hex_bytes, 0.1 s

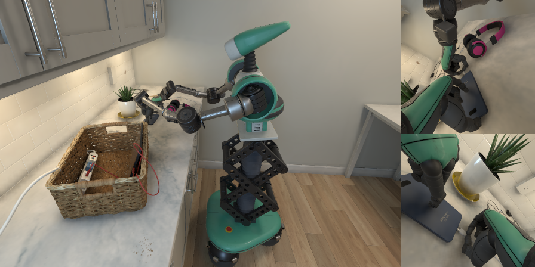R -292 582 1383, -4 99 15, -99 -6 14, 0, tips 18 38 106, 19 51 108, 7 44 67, -10 42 60, -21 40 54. L -307 561 1231, -14 98 11, -11 9 -99, 44, tips 17 -7 125, 15 -87 125, 6 -44 74, -10 -40 67, -21 -39 59. Base. Camera 1494, 0 47 88, 100 -1 0

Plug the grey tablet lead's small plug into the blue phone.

800800800800800800FFF800800800800800800800800800800800800800800800800800800800800800B3F800800800800800800800800800800800800800800800800800800
